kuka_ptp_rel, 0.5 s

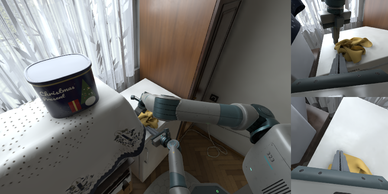R joints 103 -3 127 95 104 44 -72, 646 -558 867, 33 -18 -93, -49 -87 0, 2. L joints 59 -17 -100 75 -7 -42 -102, 547 -448 867, 55 -77 -34, -81 -58 0, 2. Torso joints 712. Camera 603 170 1731, -4 -74 -67, -100 3 2

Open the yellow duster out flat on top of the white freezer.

R: PTP_REL {A1 7.11, A2 -2.25, A3 -6.16, A4 -1.88, A5 -14.90, A6 3.61, A7 18.95}
R: GRIP(0.6)
L: PTP_REL {A1 5.27, A2 0.57, A3 4.19, A4 8.78, A5 1.42, A6 -8.61, A7 -0.85}
L: GRIP(5.6)
SET_torso({t1 1.7})
